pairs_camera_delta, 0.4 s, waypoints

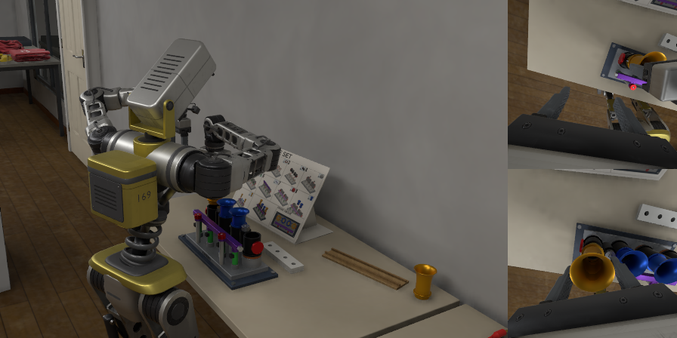R -137 46 2026, -3 94 33, 81 21 -54, 66. L -268 -69 2057, -2 95 32, 56 28 -78, 80. Base. Camera 931, 2 -95 -33

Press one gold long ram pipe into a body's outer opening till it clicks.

R: position x=+0 y=+6 z=+2 rotation rx=+0.1 ry=+0.1 rz=+0.0 grip=-10 | L: position x=+0 y=+0 z=+1 rotation rx=-0.1 ry=+0.2 rz=+0.1 | base forward=+0 left=+0 turn_left=+0.0
